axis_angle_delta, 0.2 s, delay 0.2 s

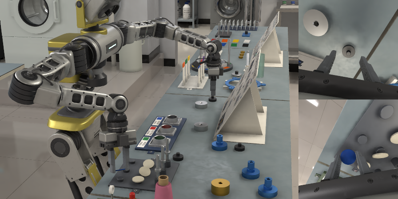R 268 -394 862, 8 -21 -97, 68 73 -10, 37. L 435 443 871, 0 0 -100, -21 98 0, 60. Base. Camera 768 -1701 1567, -27 91 -32, 96 28 -2

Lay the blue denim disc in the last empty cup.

right position: 1.0 8.9 1.8; rotation: 0.68 0.62 0.39 5.3; gripper: 3.4
left position: 0.0 0.0 0.0
base: 0.0 0.0 0.0
